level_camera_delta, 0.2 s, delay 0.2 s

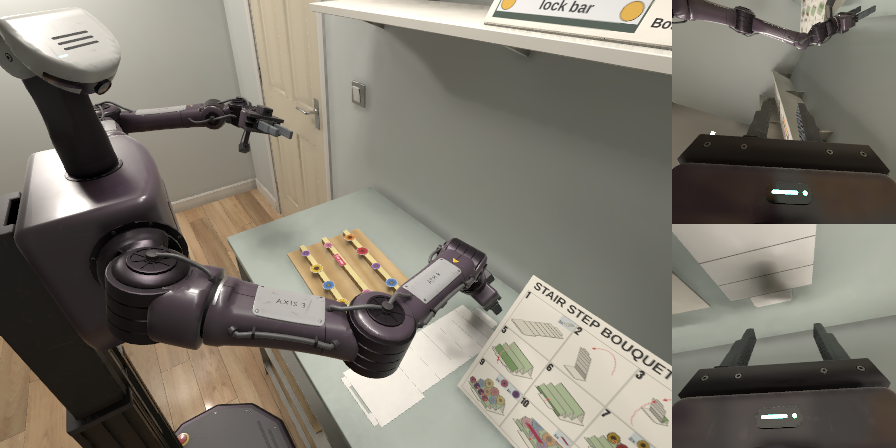R 347 711 642, 50 80 33, -47 -8 88, 78. L -153 363 901, 66 1 -75, 68 41 61, 34. Base. Camera 787, -2 59 81, 100 4 0

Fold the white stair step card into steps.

R515517501493491493500 L491499507503500494500 B500500500
